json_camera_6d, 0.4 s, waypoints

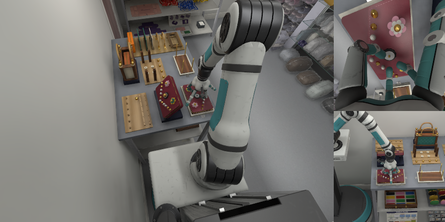R 196 -109 936, 0 50 87, -54 -73 42, 35, tips 0 -26 132, 113 -37 129, 15 21 133, -15 21 133, -109 -36 133. Base. Head -12 60. Camera 825, 0 -50 -87
{"arm": {"position": [0.196, -0.109, 0.936], "rotation": [-0.842, 0.469, -0.269, -0.540, -0.729, 0.421], "gripper": 0.035, "thumb": [0.000, -0.026, 0.132], "index": [0.113, -0.037, 0.129], "middle": [0.015, 0.021, 0.133], "ring": [-0.015, 0.021, 0.133], "little": [-0.109, -0.036, 0.133]}, "base": [0.000, 0.000, 0.000], "head": [-0.207, 1.048]}

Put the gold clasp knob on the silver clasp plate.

{"arm": {"position": [0.195, -0.118, 0.923], "rotation": [-0.842, 0.468, -0.269, -0.540, -0.728, 0.422], "gripper": 0.035, "thumb": [0.000, -0.025, 0.132], "index": [0.113, -0.037, 0.129], "middle": [0.015, 0.021, 0.133], "ring": [-0.015, 0.020, 0.133], "little": [-0.113, -0.037, 0.129]}, "base": [0.000, 0.000, 0.000], "head": [-0.207, 1.048]}
